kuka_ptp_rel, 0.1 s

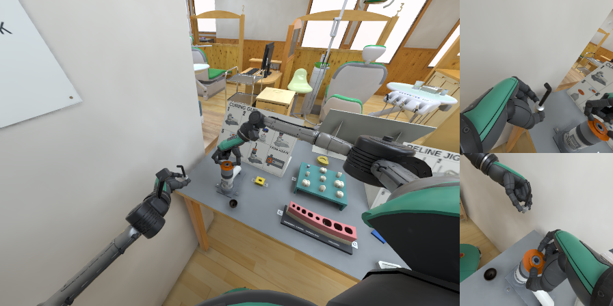R joints 63 48 -69 78 109 -64 -42, 504 -168 163, -21 14 -97, 43 90 3, 22, tips 16 20 107, 17 72 108, 7 43 69, -10 40 61, -21 40 56. L joints 22 34 -54 118 -11 -58 122, 479 1 179, 44 -70 -57, -85 -53 -1, 9, tips 15 -30 124, 15 -65 125, 7 -45 65, -10 -42 58, -22 -41 53. Torso joints 394. Base. Head -20 40. Camera 86 -29 611, 71 -26 -65, -34 -94 0

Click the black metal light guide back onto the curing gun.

R: PTP_REL {A1 0.18, A2 0.18, A3 0.13, A4 0.24, A5 0.02, A6 -0.24, A7 0.23}
R: GRIP(27.1)
R: SET_middle({middle_x 0.0, middle_y 0.0, middle_z 1.2})
R: SET_ring({ring_x 0.1, ring_y -0.3, ring_z 1.2})
L: GRIP(0.0)
